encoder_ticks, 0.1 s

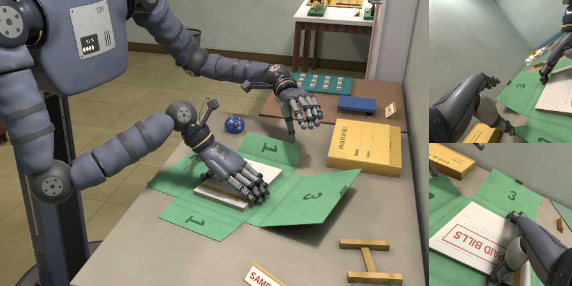R joints 18 5 -51 105 -8 -81 59, 466 51 759, 4 21 -98, 100 -5 3, 96, tips 14 -36 106, 22 130 107, 3 131 108, -13 131 104, -30 124 85. L joints 7 42 -10 98 109 -38 -68, 553 225 858, 47 -50 -73, -48 55 -68, 96, tips 12 14 122, 21 -106 124, 4 -106 125, -12 -107 122, -28 -103 103. Torso joints 654. Base. Camera 925 -851 1392, -44 78 -45, 87 50 0
2255,2110,1470,3247,1958,1122,2723,96,14,-36,106,22,130,107,3,131,108,-13,131,104,-30,124,85,2127,2526,1934,3160,3283,1611,1272,96,12,14,122,21,-106,124,4,-106,125,-12,-107,122,-28,-103,103,654,0,0,2048

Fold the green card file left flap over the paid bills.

2254,2108,1474,3225,1974,1129,2722,96,14,-34,109,21,130,106,3,116,114,-13,131,104,-30,125,84,2158,2533,1875,3183,3253,1660,1366,96,27,5,125,21,-106,124,4,-106,125,-13,-107,121,-28,-104,102,652,0,0,2048
